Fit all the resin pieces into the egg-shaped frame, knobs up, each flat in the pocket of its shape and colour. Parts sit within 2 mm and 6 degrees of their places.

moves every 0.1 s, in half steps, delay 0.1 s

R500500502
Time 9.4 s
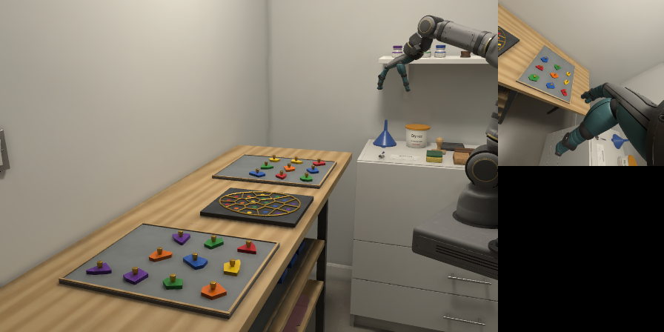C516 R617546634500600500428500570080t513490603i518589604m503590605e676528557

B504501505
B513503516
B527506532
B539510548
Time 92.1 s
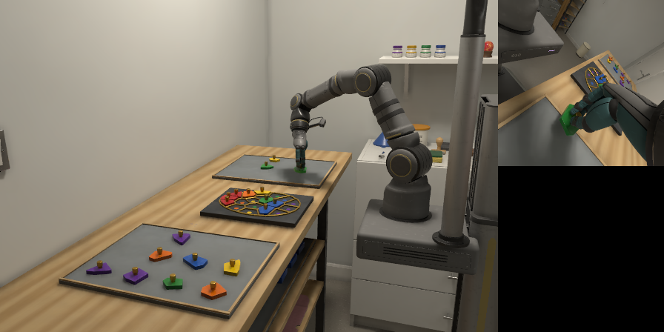C516 R539609627502600503472503404003t512530604i521543606m505549605e590535596

R424500389510588499500t503512496m500494497
R424500389510588499500i498494498
R424500389512586499500
R427500393512584501500
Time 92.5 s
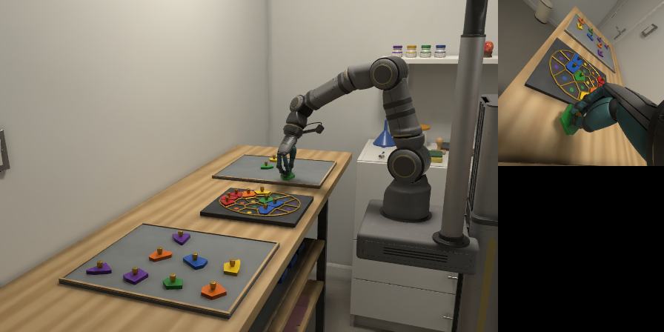C516 R525609605508599507423510437003t513531604i521544606m505549605e600528580

R429500397514580503500
R434498402514576503500
R438498408513568505500
R439500412513566505500
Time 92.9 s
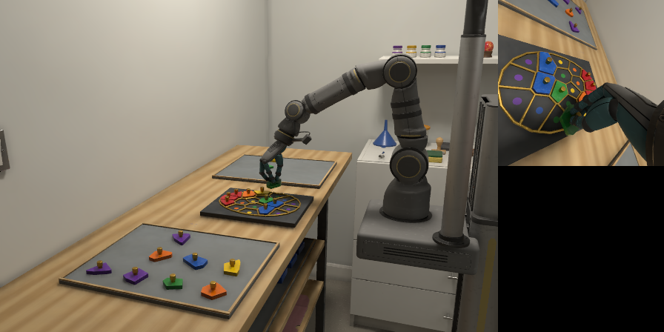C516 R515609589512599510404514476003t513531604i521543606m505549605e603527576

R439510412513566505500
R439518416513564507500
R453524436511550507500
R470524463509532505500
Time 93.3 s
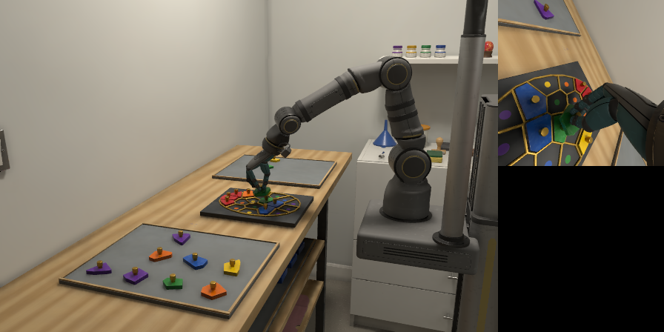C516 R504610573515598512402513517003t513531604i521543606m505549605e595529573

R486518485
R496512496
Rt502508497i498495498m499495498
hold
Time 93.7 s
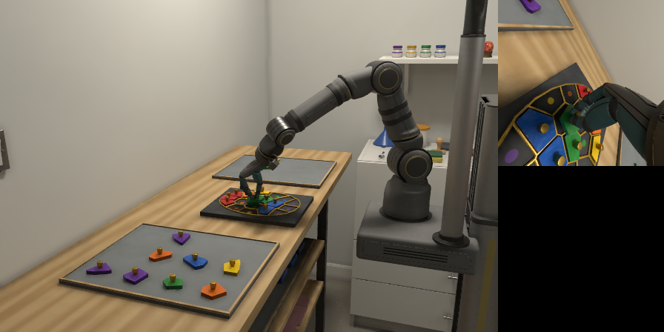C516 R500614568515598514405510531003t513531604i521543606m505549605e589531570

Rm500495498
Rt502509498
hold
R500500502
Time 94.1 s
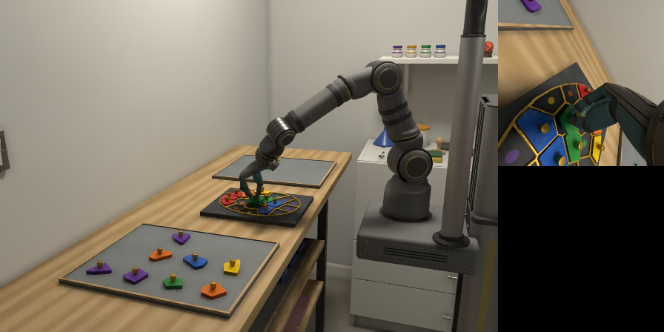C516 R500614568514598514405510531003t513530604i520543606m505549605e589531570

R500506500496502502500
R500512500494502503500t502510496
R500512500494502503500
R500510500
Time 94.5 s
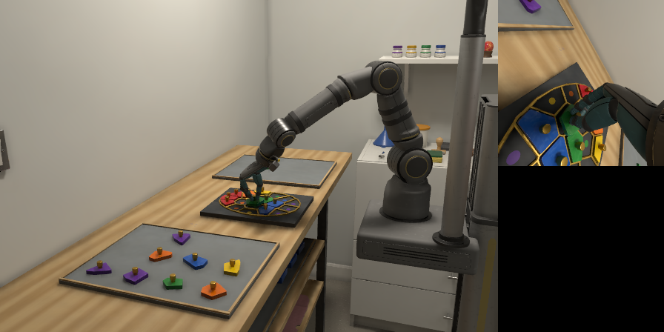C516 R500615568513598512405509531003t513530605i520544606m505549605e589531570

R496506498t502510497m499494498
R494504497496500504500
R496504498489500513500t501511497
R502506504484500520500
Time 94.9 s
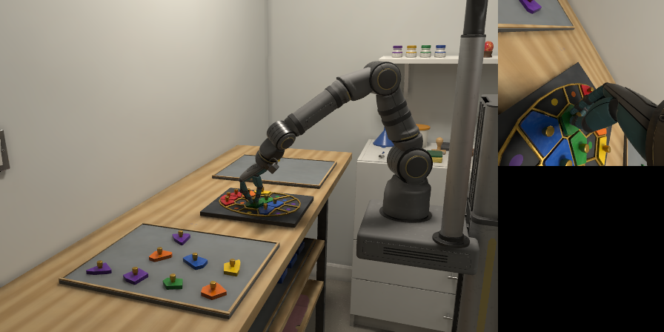C516 R500617567512599510405508531003t513530605i520543606m505548605e589531570

R507508507482500524500t502513496
R507510507482500522500
R505506506487500515500
R502504502
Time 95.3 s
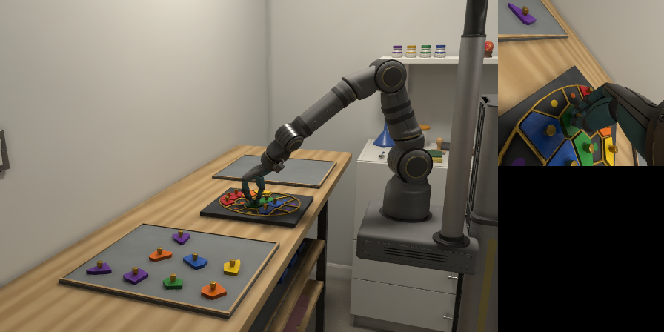C516 R501618568499600499405499531003t512530605i520542605m504548605e593530571

hold
hold
Rm500494497
Rt501506499i500498500m500497499
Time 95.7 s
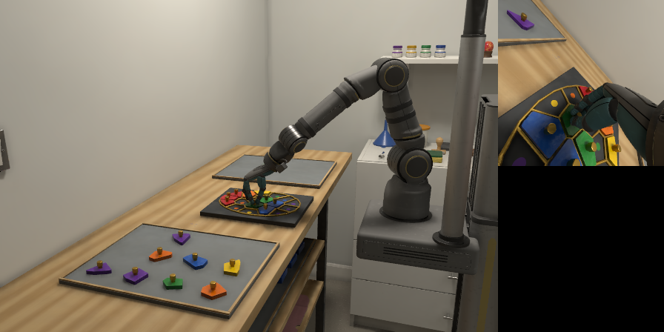C516 R501618568497600498405498531002t512530605i520543606m504548605e594530571

R498500500t500499500i500501500m500500501
R498498500m500501500
Rt500498500i500502500m500502500
R500492502t500498500i500503500m500502499
R500486502t500497500i500504500m500503500
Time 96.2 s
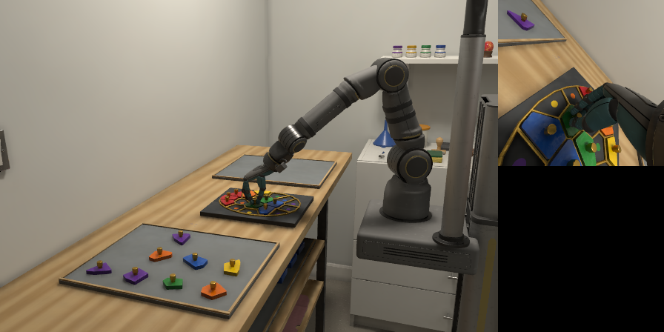C516 R500618568497600498405498531006t512528605i520544606m504550606e594530571

R500474500t501492500i500513500m500508500
R499468494500498500500t501489500i500516500m500513500
R495470472500490500500m501509500
R492480442500480500500m501504500
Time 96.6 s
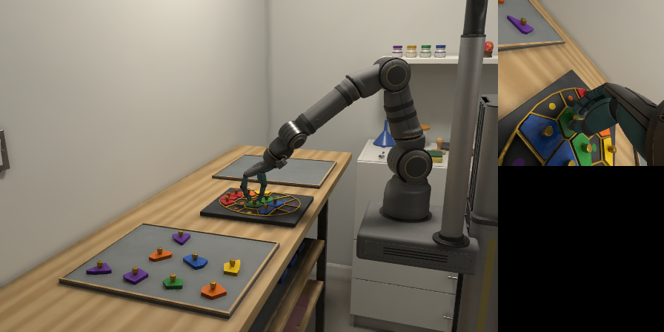C516 R501614567497600498405498531023t512521605i520555606m504558606e595529571

R486490405502468500500
R482496379502460500500
R480500361502454500500
R479500355502452500500
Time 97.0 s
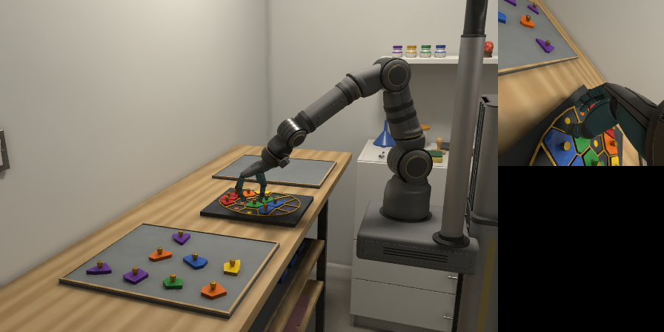C516 R498612550497600499401498511033t512516605i520562606m505562606e592530569

R481500353502450500500
R479498353500452500500t500501500
R481500353500452498500
R479498353500452498500
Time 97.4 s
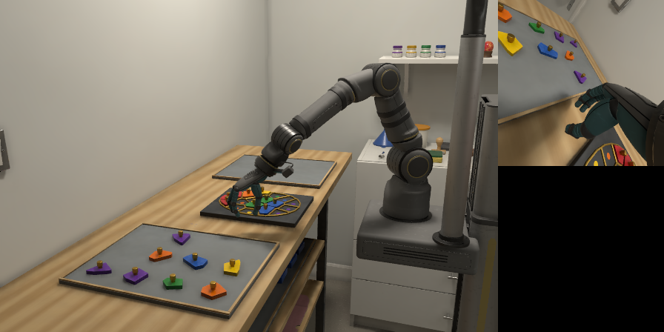C516 R495612527498600500401498485033t512516605i520562606m505562606e585533566

R479500353500450498500
R479500355500450500500
R480506361500452500500
R481512369500456500500
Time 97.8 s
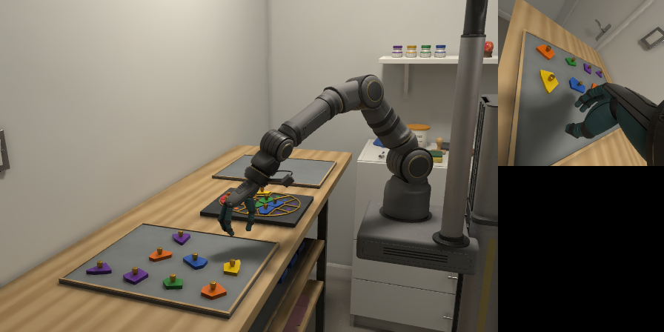C516 R491612500500600500410500456032t513517605i520562606m505562606e573542561

R486518399498468500500
R489518433498478500500
R495512468
R497508488
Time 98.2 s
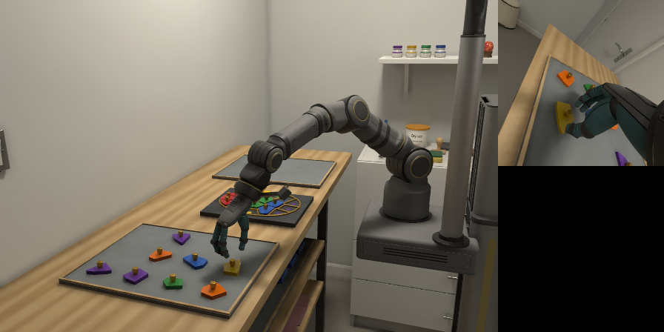C516 R489615480501600500422501437032t513517605i520562606m505562606e563555552

hold
hold
hold
hold
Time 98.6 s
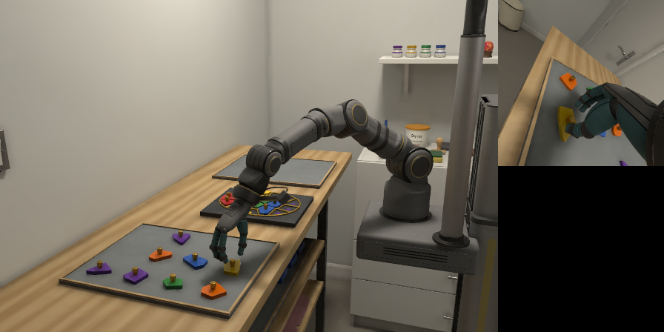C516 R489616479500600500423500436032t513517605i520562606m505562606e563556552

hold
R500506502500498500500t500504500i500496500m500496500
R500514502t500506500i500494500m500494500
R500520502t500507500i500494500m500494500
R500518504t500506500i500494500m500494500
R502514504t500505500i500494500m500494500
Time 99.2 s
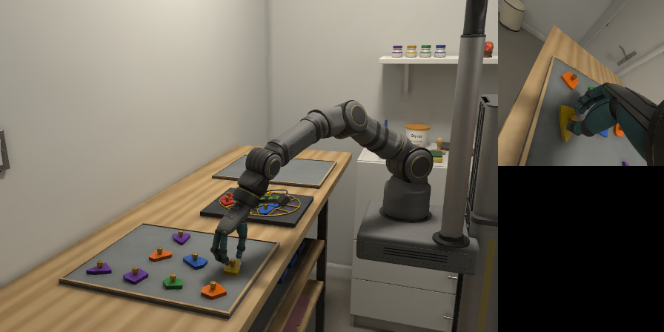C516 R488618479500600500423500436020t513523605i520556606m505556606e562557552

Rt500506500i500494500m500494500
R500502502t500506500i500494500m500494500
Rt500506500i500494500m500494500
Rt500503499i500494499m500494499
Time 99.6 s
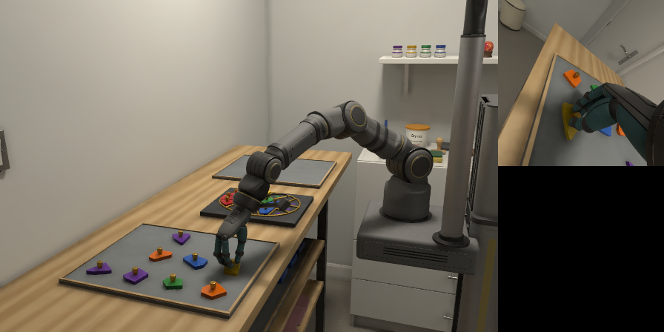C516 R489620479500600500423500436009t513528605i520550606m505550606e562557552

R500500502t500503499i500494500m500498499
Rt500508498i499498499m500497498
R500498502t501513496i498497498m500495497
R500486502
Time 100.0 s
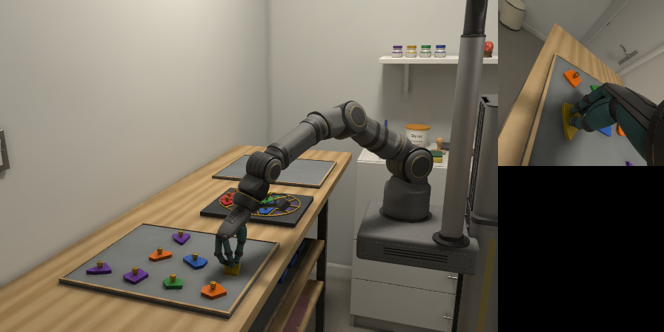C516 R489620479500600500423500436005t513529605i520545606m506548606e562557552

R500470504500502500500t501511497
R501448508500506500500t501510497
R502436520500512502500t501509497
R506448544502530504500
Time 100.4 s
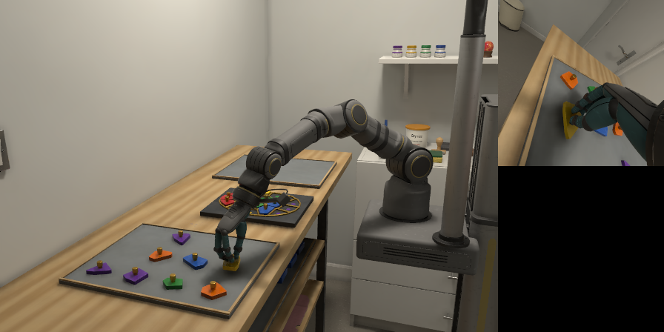C516 R489614480500600500422500437004t513531605i520547606m506549606e564554552

R509468569505548506500
R513486591507566505500
R513492605505574508500t500510497i499495498m499493497
R513496611505578508500t500511496
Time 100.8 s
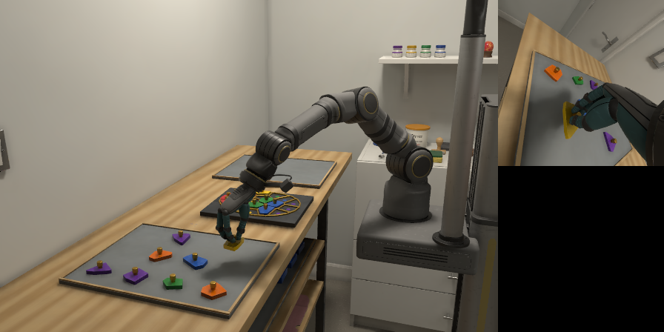C516 R490609492498600503407499463004t513531605i520547606m506549606e574543553

R511496613505580510500t500512496
R513498613505580512500i499495498
R513498613503580512500m499492497
R513500613503580514500e518488502
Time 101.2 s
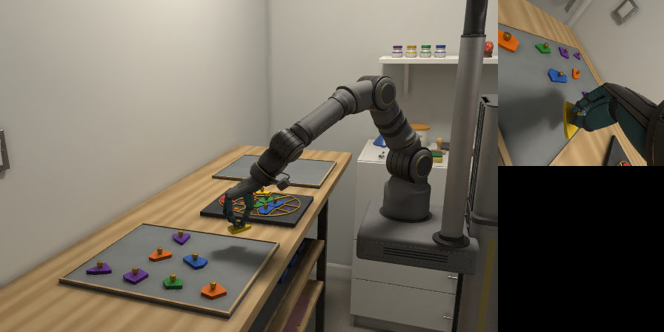C516 R492608509495600507400494504004t513531605i520546605m505549606e581539552

R511500613503580514500
R511500613503580514500
R513500613501580514500
R513500613500578516500
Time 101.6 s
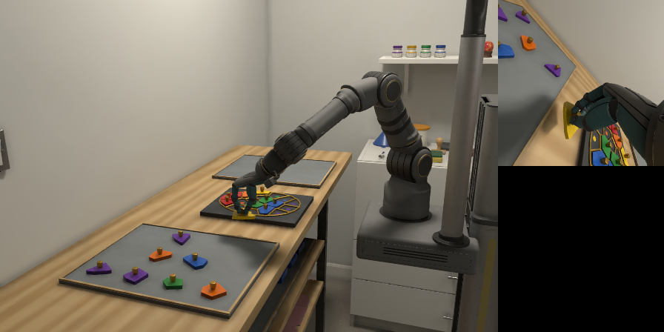C516 R494608529491599511415486550003t513531605i520546605m504548606e584537553

R513502611500578516500
R513508605500574516500
R511518593499566514500
R509524569499548512500
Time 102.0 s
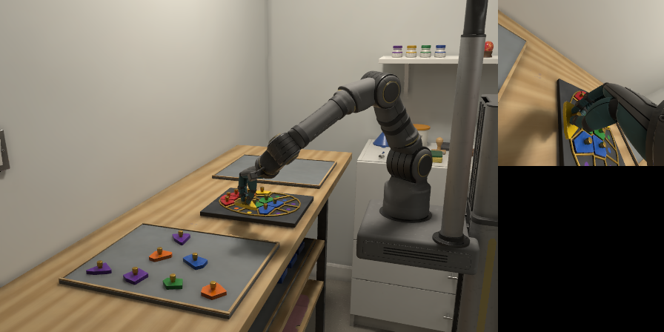C516 R496609551487598516454480586003t513531605i520546605m504548606e582538553

R504524544499530508500
R502518522t499508497i499497499m501494497
R501512510500506500500
Rm500494497
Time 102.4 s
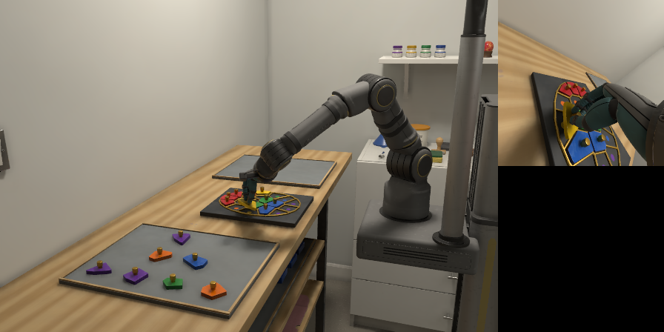C516 R497613558485597518471479593004t513531605i520546605m505548606e580539553

hold
hold
R500506500502494496500
R500512498501488492500
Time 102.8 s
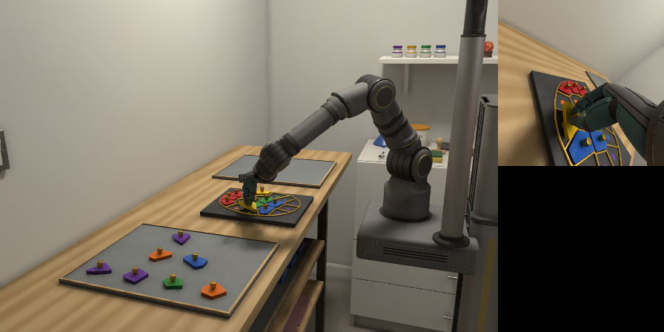C516 R497614558486597518471479593004t513530605i520546605m505548606e580539552

R500514500501488492500
R502510500499494494500
R504506498498498496500
R504502496496500496500
